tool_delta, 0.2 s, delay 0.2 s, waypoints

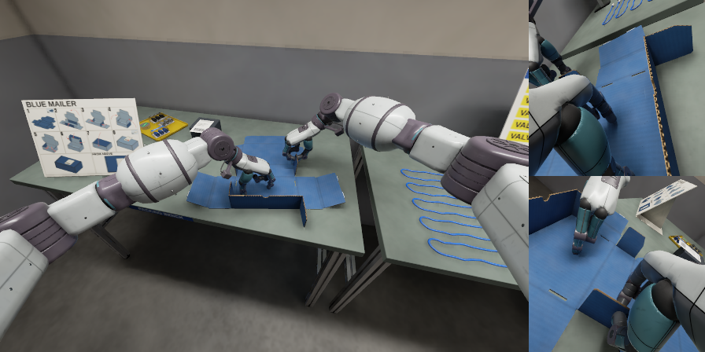R 128 537 653, -4 100 0, -100 -4 -1, 0, tips 24 47 133, 28 65 136, 9 55 79. L -25 562 509, 0 100 1, -94 0 -35, 52, tips 20 -6 153, 23 -104 154, 9 -54 91. Base. Camera 584, 0 70 72, 100 0 0

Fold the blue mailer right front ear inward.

R502499499500501499501t503517491i504482489m500500500 L499502518497500499499t501497500i499498500m500500500 B500500500
